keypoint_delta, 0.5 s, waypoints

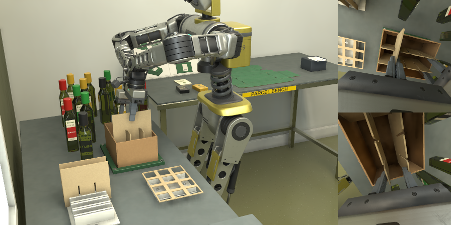R -192 635 1620, -19 98 -7, -92 -21 -33, 42. L -159 577 1488, -17 98 -7, -34 0 94, 2. Base. Camera 1522, -1 35 94, 100 3 0

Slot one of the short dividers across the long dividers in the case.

R500500500500499500500499500 L499553500501501496498501505 B500500500
